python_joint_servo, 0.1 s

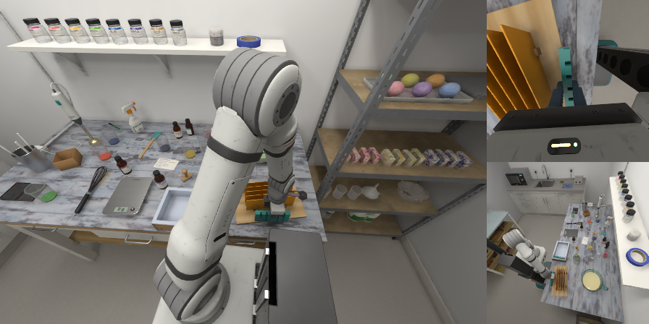R joints 126 26 136 -1 18 49, -153 -289 77, -1 0 -100, -9 100 0, 17. Torso joints 605. Base. Head -84 47. Camera -68 71 757, 7 -68 -73, -99 -11 0
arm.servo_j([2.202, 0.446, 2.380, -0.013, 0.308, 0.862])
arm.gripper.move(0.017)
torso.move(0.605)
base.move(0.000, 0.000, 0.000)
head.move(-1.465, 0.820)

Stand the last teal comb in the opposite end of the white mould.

arm.servo_j([2.202, 0.431, 2.381, -0.011, 0.322, 0.859])
arm.gripper.move(0.000)
